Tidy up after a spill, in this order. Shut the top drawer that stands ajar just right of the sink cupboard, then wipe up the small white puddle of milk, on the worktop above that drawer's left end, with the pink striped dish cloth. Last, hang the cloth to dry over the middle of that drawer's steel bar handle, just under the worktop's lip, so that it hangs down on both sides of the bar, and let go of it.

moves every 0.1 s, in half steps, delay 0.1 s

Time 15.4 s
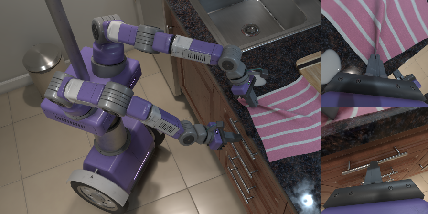C553 R542838459585550515517500401000e439755452 L557811478538590480455499411002e466755519

R447492481500500498540 L494504564
R446480484502500492540 L494504566
R446464484504498488540 L492502568
R448442485503496480540 L490502566502500500500
R450422487505494474540 L490502562
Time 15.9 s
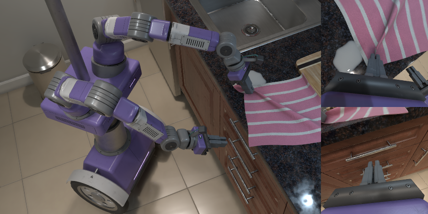C553 R527833454588545516517501402015e430747448 L555811495538591480455499411002e461744523

R450414487507492472540 L488500556
R450414487507492472540 L487500550
R452416487507494472527 L487500546
R456422489505494474500 L485500546
R466442493503496480500 L485500546
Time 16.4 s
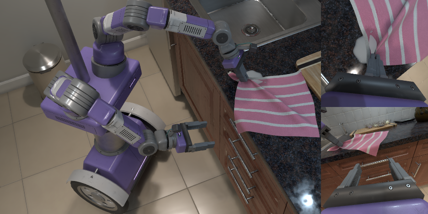C553 R513811450595520523523501403085e414738443 L552811510538591481455500411002e459735529

R478462495504498486500 L485500544
R490480496502498492500 L485502544
L483500544
R500500500 L483500544
L485500544
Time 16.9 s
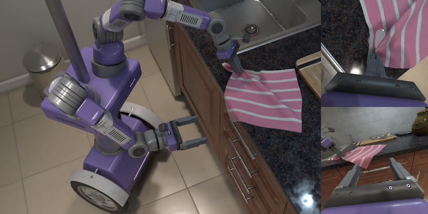C553 R507801449596509525525500403085e409735443 L548810522538591481455500411002e456729536

L487500544
L489498540500502500500e495486520
L491498536
L491498532500502498500
L491496534
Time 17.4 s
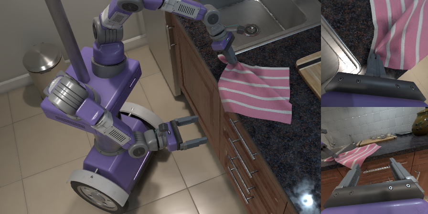C553 R507801449596509525525500403085e409735442 L544810533538590480454500411002e455724543

L491496534500502500500
L493496532498502498500
L493498532498502498500
L493496534
L493496534500502500500
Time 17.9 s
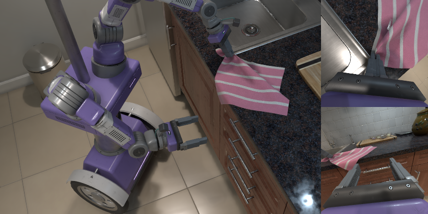C553 R507801449596509525525500403085e409735442 L542809542539589478452500412002e453720551

L493496532500504498500
L493496534
L493496534500502498500
L493496532
L493498530500502500500
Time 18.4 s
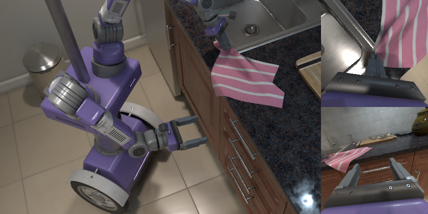C553 R507801449596509525525500403085e409735443 L540808552540589477450500413002e452718558

L493498528
L495498518
hold
hold
hold
